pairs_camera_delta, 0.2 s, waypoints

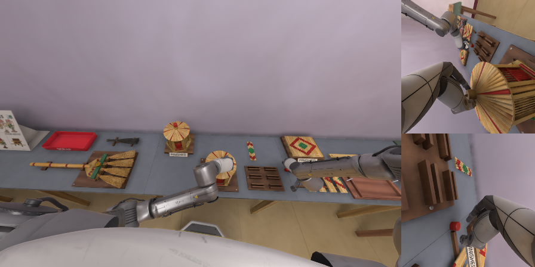R 572 217 856, 56 29 78, -43 -70 57, 23, tips 14 24 134, 17 78 135, 6 47 80, -11 44 72. L 117 151 733, -3 -9 100, -100 3 -3, 14, tips 15 -29 134, 16 -70 136, 7 -48 68, -11 -47 60. Base. Camera 855, 0 -63 -78

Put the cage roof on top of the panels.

R: position x=-1 y=+0 z=+0 rotation rx=+0.1 ry=+0.0 rz=-0.2 grip=+1 thumb thumb_x=+0 thumb_y=+0 thumb_z=+0 index index_x=+0 index_y=+1 index_z=+0 middle middle_x=+0 middle_y=+0 middle_z=+0 ring ring_x=-1 ring_y=+0 ring_z=-1 | L: position x=+0 y=+1 z=+1 grip=+5 thumb thumb_x=-1 thumb_y=+5 thumb_z=+0 index index_x=+0 index_y=-5 index_z=+0 middle middle_x=+0 middle_y=+0 middle_z=+0 ring ring_x=+0 ring_y=+1 ring_z=+2 | base forward=+0 left=+0 turn_left=+0.0
